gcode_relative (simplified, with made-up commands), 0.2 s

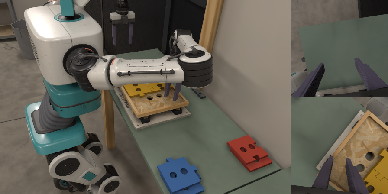R 407 -201 99, -7 -2 -100, -40 92 1, 33. L 422 314 131, 0 0 -100, 99 -11 0, 80. Base. Camera -125 -842 707, 42 68 -60, 87 -50 5

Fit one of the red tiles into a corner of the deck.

T1 G91 G1 X22.7 Y-48.6 Z-1.7 A-0.5 B0.9 C9.1 S32.8
